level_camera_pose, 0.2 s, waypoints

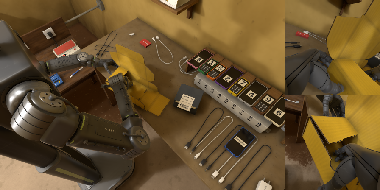R -172 797 536, -5 99 -15, 15 16 98, 77, tips 13 -7 103, 18 88 104, 2 76 106, -10 89 102, -23 88 86. L -222 764 668, 64 40 -65, -72 0 -70, 55, tips 11 -7 105, 18 -75 105, 3 -75 105, -10 -70 102, -23 -72 92. Base. Camera 1668, -7 84 54, 100 9 0
R457699384495599485515516598077t500500500i500500500m500500500r500500500l500500500 L445691417564540435428500430055t500500500i500500500m500500500r500500500l500500500 B500500500

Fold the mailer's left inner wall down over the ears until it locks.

R457703383493598480515521597078t500501500m501504503 L445691417568541440434500425053t502499500i500502500m500502500
